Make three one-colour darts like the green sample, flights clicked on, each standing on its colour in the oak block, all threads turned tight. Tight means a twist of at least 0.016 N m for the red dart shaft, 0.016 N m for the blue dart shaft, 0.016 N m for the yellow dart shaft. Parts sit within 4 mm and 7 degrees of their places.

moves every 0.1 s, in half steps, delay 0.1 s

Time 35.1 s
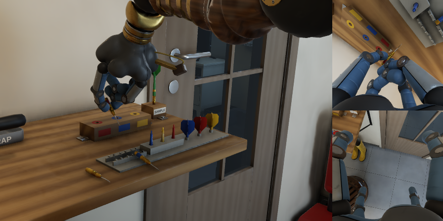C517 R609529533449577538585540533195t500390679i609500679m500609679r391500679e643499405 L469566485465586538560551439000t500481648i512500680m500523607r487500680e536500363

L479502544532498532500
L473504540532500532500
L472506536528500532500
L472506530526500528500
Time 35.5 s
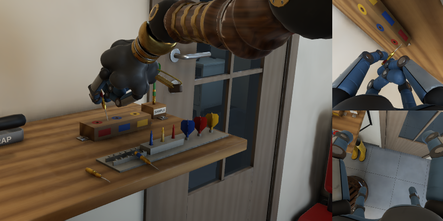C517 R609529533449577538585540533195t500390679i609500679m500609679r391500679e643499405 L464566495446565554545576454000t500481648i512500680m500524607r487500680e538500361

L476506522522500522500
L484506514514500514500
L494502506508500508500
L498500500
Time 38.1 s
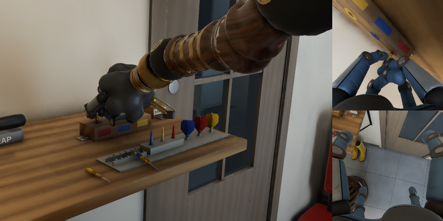C517 R609529533449577538585540533195t500390679i609500679m500609679r391500679e643499405 L461576499442557558540582459000t500481648i512500679m500524607r487500680e535499366

hold
L500500498
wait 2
L500500498
hold
L500500498i500501500r498501500
hold
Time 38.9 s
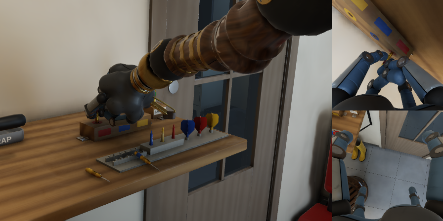C517 R609529533449577538585541533195t500390679i609500679m500609679r391500679e643499405 L461577498442557558540582459000t500481648i512499679m500524607r487500680e535499366

hold
Li499500500r498501500
Li499499500r499500500
Lr500500499
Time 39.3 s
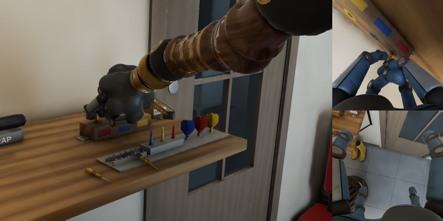C517 R609529533449577538585540533195t500390679i609500679m500609679r391500679e643499405 L461577498442557558540582459000t500481648i512500680m500524607r485501680e535499366

Lt500498497i499498499
Li501498500
Lt500497497r501499500
Li501500500
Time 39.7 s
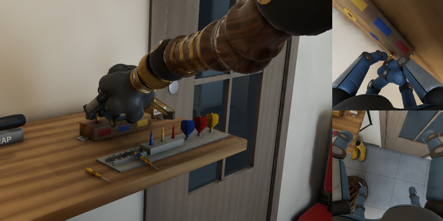C517 R609529533449577538585540533195t500390679i609500679m500609679r391500679e643499405 L461577498442557558540582459000t500481648i512498679m500524606r485501679e535499366

Li500501500
Lt500499498
Lt500499499i499501500m500501501
hold
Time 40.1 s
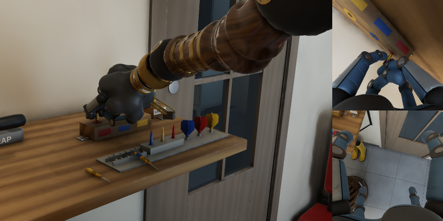C517 R609529533449577538585540533195t500390679i609500679m500609679r391500679e643499405 L461577498442557558540582459000t500481648i513499680m500523607r485500679e535499366

L504494494t500499498
L510488488
L516480482t500498498
L522472476498500498500t500498497
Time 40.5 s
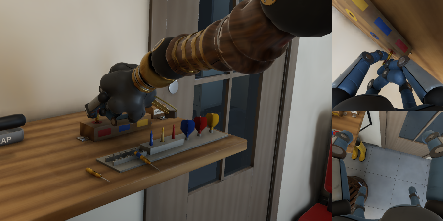C517 R609529533449577538585540533195t500390679i609500679m500609679r391500679e643499405 L462575496442557558540582459000t500481648i512499680m500524607r485500679e537500363

L526472468492500492500t500497497i502500500
L526472464488500486500i502501500
L527478458480498480500
L529484454472498474500i502501500
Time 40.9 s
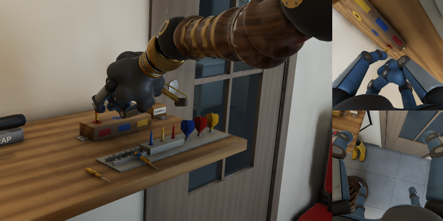C517 R609529533449577538585541533195t500390679i609500679m500609679r391500679e643499405 L468570490447566553546575453000t500481648i514500680m500524606r485500679e540500357

L531490450468500468500t500497498i502500500
L531494450468500466500t500497497
L531496450468498468500t500499498i500500499
L529498450466498468500t500499499
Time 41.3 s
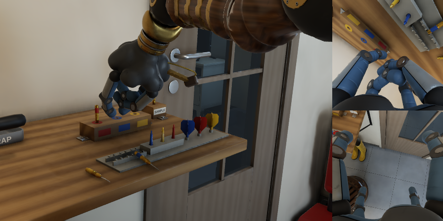C517 R609529533449577538585541533195t500390679i609500679m500609679r391500679e643499405 L475569479464586536561551439000t500480648i515500680m500523607r485500679e540500356

L529504452466500466500t500499499
L527512456466500466500t500499498
L523522460468498468500
L516528466470498470500t500498498
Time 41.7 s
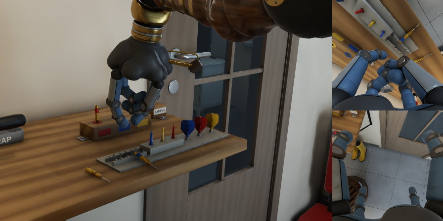C517 R609529533449577538585540533195t500390679i609500679m500609679r391500679e643499405 L482571468486598514570520431000t500481648i515500679m500524607r485500679e536500362

L512526474476500476500t500498497
L508520484484500484500t500497497
L502510490
Lt500497497
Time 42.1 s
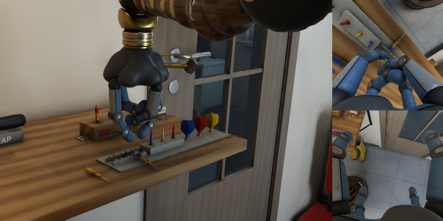C517 R609529533449577538585540533195t500390679i609500679m500609679r391500679e643499405 L485576463501600499571499430000t500481647i515500679m500524606r485500679e532499370

Lt500497497
Lt500497498
L502500498t500497497
L504506496t500499498
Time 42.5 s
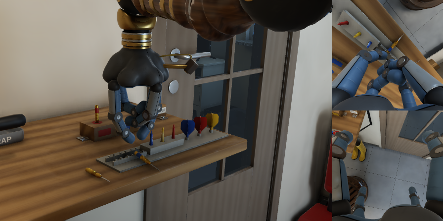C517 R609529533449577538585540533195t500390679i609500679m500609679r391500679e643499404 L485576463501600499571498430000t500480648i515500679m500523607r485500679e531499370

L508514490498500500500t500500499
L512520488t500499499
L512524488t500498498
L508524490
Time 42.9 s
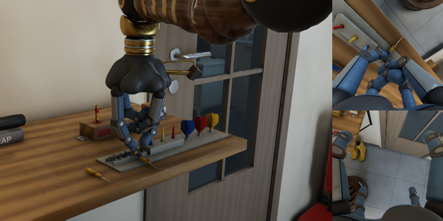C517 R609529533449577538585540533195t500390679i609500679m500609679r391500679e643499405 L487580461501600498571498430000t500481648i515500679m500524607r485500679e532499370

L504522492
L502518496
L502514498
L502508498t500498497
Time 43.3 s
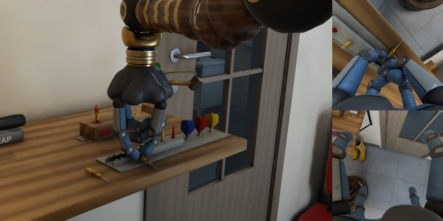C517 R609529533449577538585540533195t500390679i609500679m500609679r391500679e643499405 L488585460501600498571498430000t500481648i515500679m500524606r485500679e532499369

L500504498t500497497
L500502498
Lt500497498
Lt500497497
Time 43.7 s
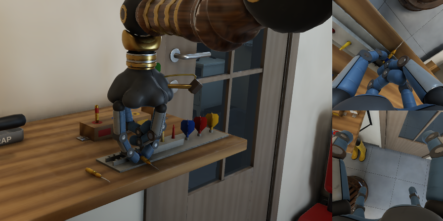C517 R609529533449577538585540533195t500390679i609500679m500609679r391500679e643499405 L488586460501600498571498430000t500481648i515500679m500524607r485500679e532499369

Lt500499498
Lt500500499i498500500m500501501r502500500
Lt500499499
Lt500499498r502501500
Lt500498498i498500500r502501500
hold
Lt500498497r502501500
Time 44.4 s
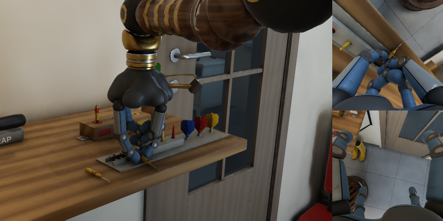C517 R609529533449577538585540533195t500390679i609500679m500609679r391500679e643499405 L488586460501600498571498430000t500481648i514500679m500524607r487500679e532499369

Lt500498497
Li498499500r502501499
Lt500497497
hold
Lt500497498i499499500
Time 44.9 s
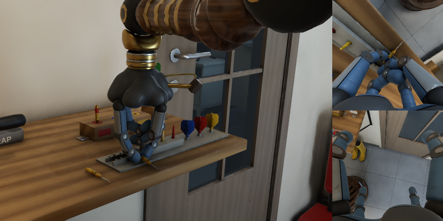C517 R609529533449577538585540533195t500390679i609500679m500609679r391500679e643499405 L488586460501600498571498430000t500481648i513500680m500524606r487500680e532499369

Lt500497497r502500499
Lt500499498
Lt500499499
Lt500499499
L500500498t500499498i500500499
L500498498t500499498i500500499
Lt500498498
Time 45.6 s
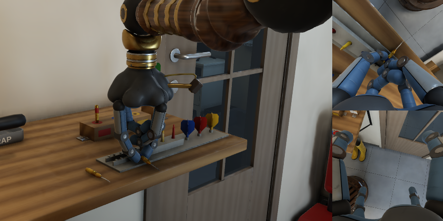C517 R609529533449577538585540533195t500390679i609500679m500609679r391500679e643499405 L488586460501600498571498430000t500481648i513500680m500524607r487500680e532499369

L500496498t500498497i499500500
L500494498
L500492498t500498497
L500490498t500497497
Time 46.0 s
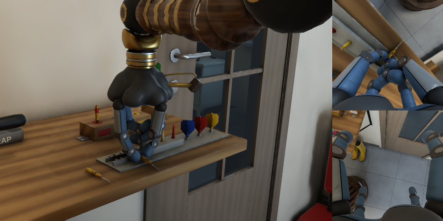C517 R609529533449577538585540533195t500390679i609500679m500609679r391500679e643499405 L488585460501600498571498430000t500481647i514500680m500524606r487500679e532499369

L502484498t500497498
L502480498
L500478498
L500482498
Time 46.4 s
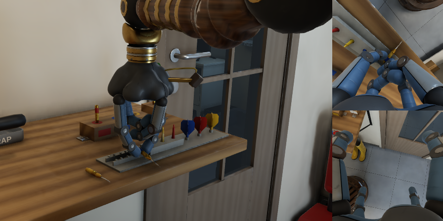C517 R609529533449577538585540533195t500390679i609500679m500609679r391500679e643499404 L488582460501600498571498430000t500480648i514500680m500524607r487500679e533499368

L500490498
hold
hold
hold
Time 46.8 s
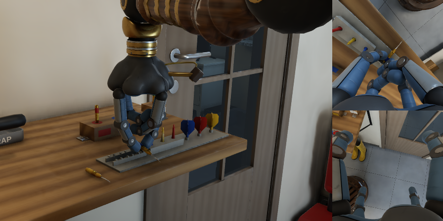C517 R609529533449577538585540533195t500390679i609500679m500609679r391500679e643499405 L488580460501600498571498430000t500480648i514500680m500523606r487500679e533499368

L500486504504500504500
L498472512510500510500
L498456522518500518500
L496446534526502526500
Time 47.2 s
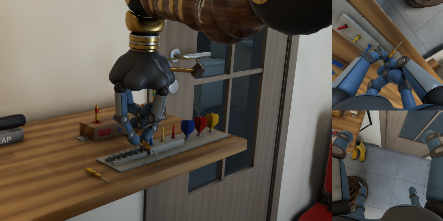C517 R609529533449577538585540533195t500390679i609500679m500609679r391500679e643499405 L487576463496600503571505430000t500480648i514500680m500524606r487500679e534499367

L493452546528502530500
L489462558530502532500
L487476570532502532500
L485488576532502532500
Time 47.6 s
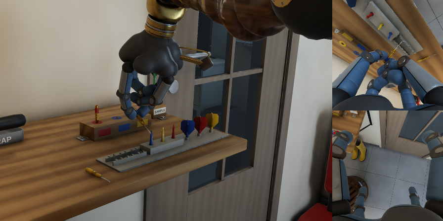C517 R609529533449577538585541533195t500390679i609500679m500609679r391500679e643499405 L485566475474594524566535433000t500480648i514500680m500524606r487500679e538500360

L485494580532502532500
L481496580532502532500
L479498576532502534500
L475498572534502534500
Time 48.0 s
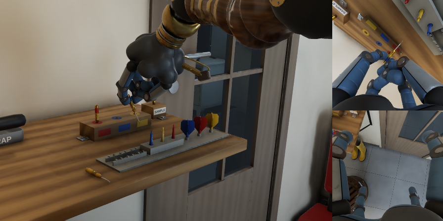C517 R609529533449577538585540533195t500390679i609500679m500609679r391500679e643499405 L480565493454577544553563444000t500480648i514500680m500523606r487500679e538500361

L467502566532502532500
L461506555528504528500
L465504540522504522500
L476504522516502514500
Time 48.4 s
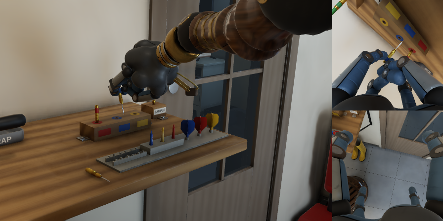C517 R609529533449577538585540533195t500390679i609500679m500609679r391500679e643499405 L471564509439553559535585460000t500480648i514500680m500524606r487500679e535499368

L486502510
hold
hold
hold
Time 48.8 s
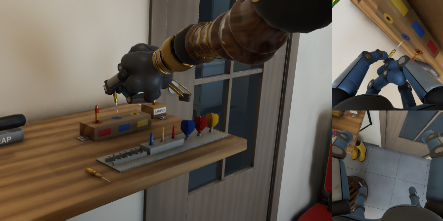C517 R609529533449577538585540533195t500390679i609500679m500609679r391500679e643499404 L470565511438549561532587463000t500480648i514500680m500524606r487500679e535499370

L500502498
L500504498502500500500
L500508498
L500510496
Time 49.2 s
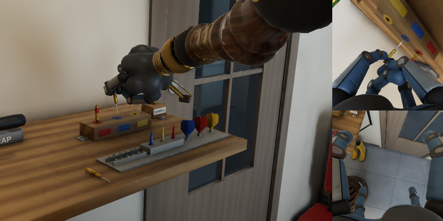C517 R609529533449577538585541533195t500390679i609500679m500609679r391500679e643499404 L470565510438549562532587463000t500480648i514500680m500523606r487500679e535499370

L500512496
L502514496
L504514496
L506512494498500496500
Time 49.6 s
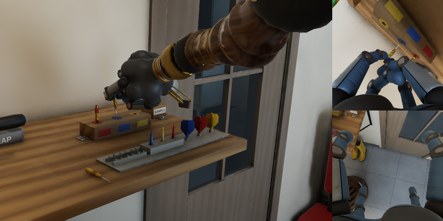C517 R609529533449577538585540533195t500390679i609500679m500609679r391500679e643499404 L470569510438549562532587464000t500480648i514500680m500524606r487500679e534499370

L508512490494500494500
L506512490494500494500
L504514494494500494500
L502516496494500494500
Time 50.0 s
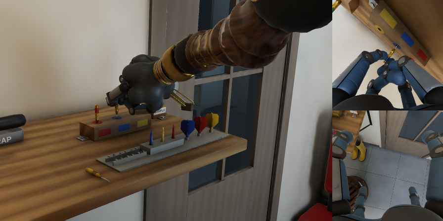C517 R609529533449577538585541533195t500390679i609500679m500609679r391500679e643499404 L471572509440554560536584460000t500480648i514500680m500524606r487500679e534499371

L500512498494500494500
L500508498
hold
L500500498
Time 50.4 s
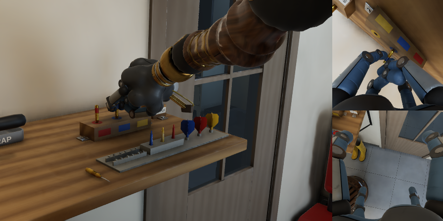C517 R609529533449577538585541533195t500390679i609500679m500609679r391500679e643499404 L471575509442557558538582458000t500480648i514500680m500523606r488500679e534499372

hold
hold
Lt500499499i502500500r498500500
Lr498499500
hold
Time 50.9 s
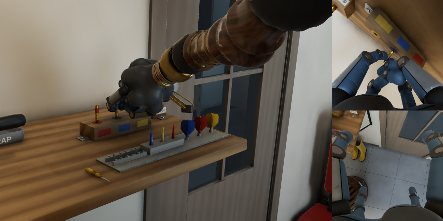C517 R609529533449577538585541533195t500390679i609500679m500609679r391500679e643499404 L471575509442557558538582458000t500480648i514500680m500524606r487500679e534499372

Lt500498498i502500500r498500500
Li501500500
Lr499500500
Li499500499
hold
Li499500499
Lt500499499
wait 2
L504494494
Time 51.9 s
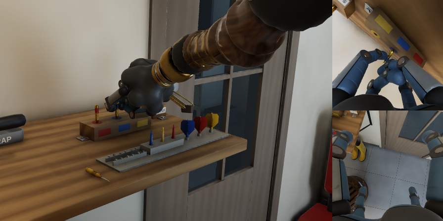C517 R609529533449577538585541533195t500390679i609500679m500609679r391500679e643499404 L471575509442557558538582458000t500481649i515500679m500524606r485500679e534499372

L510488488
L516480480
L520474474498496498500t500498498
L516474466496490494500
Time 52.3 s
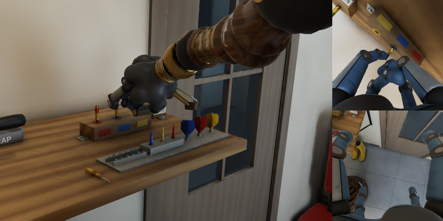C517 R609529533449577538585541533195t500390679i609500679m500609679r391500679e643499404 L474572506442557558539582458000t500481649i515500679m500524606r485500679e535499369

L509476460494482490500
L501484452490472486500
L495488450486466482500t500498497
L491490446488462478500
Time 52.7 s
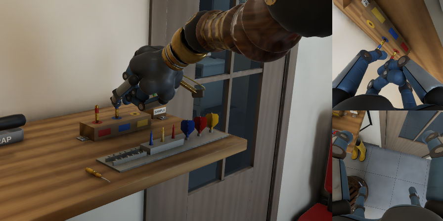C517 R609529533449577538585541533195t500390679i609500679m500609679r391500679e643499405 L475568496439566545552575460000t500481649i515500679m500524606r485500679e537499364

L491492444490462476500
L489494442492462476500t500499498
L487496442494460474500
L487496442496460474500
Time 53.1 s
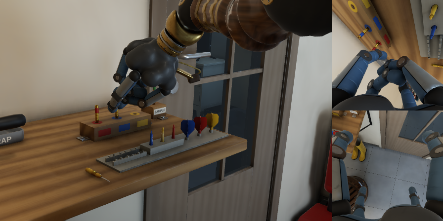C517 R609529533449577538585541533195t500390679i609500679m500609679r391500679e643499405 L473567483443579524574562474000t500481648i515500679m500524606r485500679e537499365

L487498442496460474500
L487498442496460472500t500498498
L487498442496460472500
L487498442496462474500
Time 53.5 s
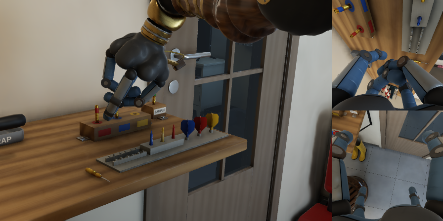C517 R609529533449577538585541533195t500390679i609500679m500609679r391500679e643499405 L471567470456589507590544497000t500481648i515500679m500524606r485500679e535499366

L487500440496462474500
L485502440498460472500t500498497
L487506442500460472500
L487516446504462474500t500497497
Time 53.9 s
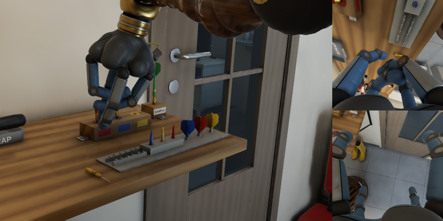C517 R609529533449577538585541533195t500390679i609500679m500609679r391500679e643499405 L469568457474597496594526523000t500481648i515500679m500524606r485500679e534499367

L487524448506462476500t500497498
L491528450508464478500t500497497
L493528456510466480500t500499498
L492522466508474484500t500500499
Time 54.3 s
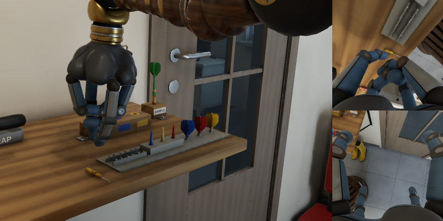C517 R609529533449577538585541533195t500390679i609500679m500609679r391500679e643499405 L467573447493600497587508550000t500480648i515500679m500523606r485500679e533499365

L496512478506484490500t500499499
L498506488502492496500t500499498
Lt500498498
hold
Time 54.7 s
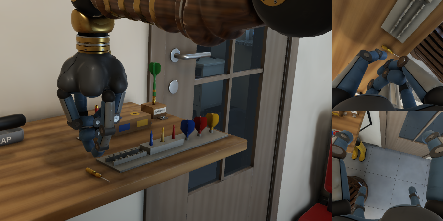C517 R609529533449577538585540533195t500390679i609500679m500609679r391500679e643499405 L466576443500600500581500559000t500481647i515500679m500524606r485500679e534499363

Lt500498497
Lt500499498i501500501m500500503
Lt500512513i516500506m500495521r481500507
Lt500547533i563500510m500459563r438500510
Lt500589536i598500496m500411576r402500496
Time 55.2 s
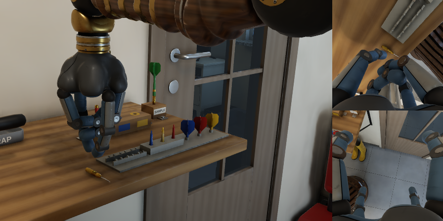C517 R609529533449577538585540533195t500390679i609500679m500609679r391500679e643499405 L466576443500600500581500559000t500483651i518500681m500524610r481500681e534499363

Lt500605517i600500479m500386553r401500479
Lt500572502i568500474m500409517r432500474
Lt500542492i540500477m500442494r468500482
Lt500518494r487500491
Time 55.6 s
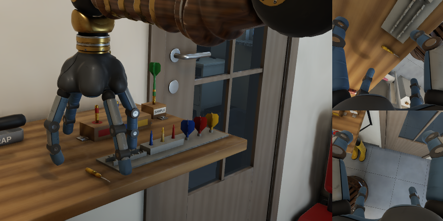C517 R609529533449577538585540533195t500390679i609500679m500609679r391500679e643499405 L466576443500600500581500559155t500593684i626500672m500418686r373500672e534499363

Lt500509497i509500492m500487496r490500491
Lr491500493
Li502500498
hold
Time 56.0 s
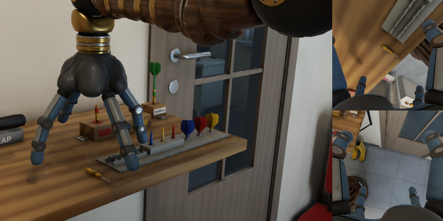C517 R609529533449577538585540533195t500390679i609500679m500609679r391500679e643499405 L466576443500600500581500559195t500610679i644500659m500391679r357500660e534499363

Lt500492500m500504500
Lt500487500m500510500
Lm500511500
Lt500492499m500511499
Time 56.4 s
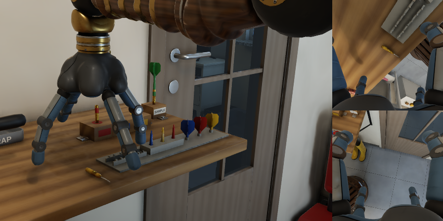C517 R609529533449577538585540533195t500390679i609500679m500609679r391500679e643499405 L466576443500600500581500559187t500602680i646500657m500395679r354500658e534499363

Lt500495500m500511500
Lt500495500m500511500
Lt500495500m500512500
Lt500493500m500511500
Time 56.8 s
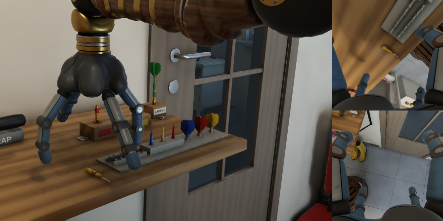C517 R609529533449577538585540533195t500390679i609500679m500609679r391500679e643499405 L466576443500600500581500559164t500593679i646500657m500410679r354500658e534499363

Lt500493500m500511500
Lt500492500m500512500
Lt500492500m500512500
Lt500492500m500512500
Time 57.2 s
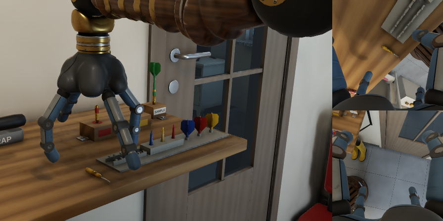C517 R609529533449577538585540533195t500390679i609500679m500609679r391500679e643499405 L466576443500600500581500559141t500584679i646500657m500424679r354500658e534499363

Lt500492500m500512500
Lt500492500m500512500
Lt500492500m500512500
Lt500490500m500512500
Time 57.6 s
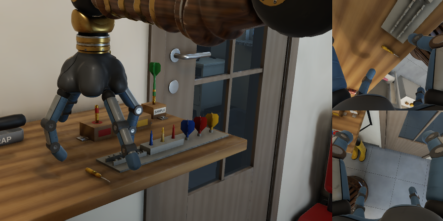C517 R609529533449577538585540533195t500390679i609500679m500609679r391500679e643499405 L466576443500600500581500559116t500574679i646500657m500438679r354500658e534499363

Lt500488500m500512500
Lt500488500m500512495
Lt500488500m500513490
Lt500487500m500511488
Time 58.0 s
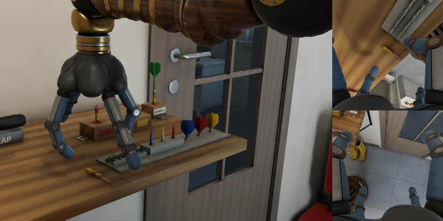C517 R609529533449577538585540533195t500390679i609500679m500609679r391500679e643499405 L466576443500600500581500559083t500558679i646500657m500456676r354500658e534499363

Lt500487497m500512489
Lt500487491m500511493
Lt500489488m500510497
Lt500488488m500510499
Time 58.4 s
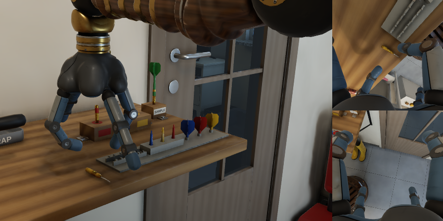C517 R609529533449577538585540533195t500390679i609500679m500609679r391500679e643499405 L466576443500600500581500559055t500543675i646500657m500469664r354500658e534499363

Lt500489492m500506499
Lt500492496m500506499
Lt500494499m500504500
Lt500496500
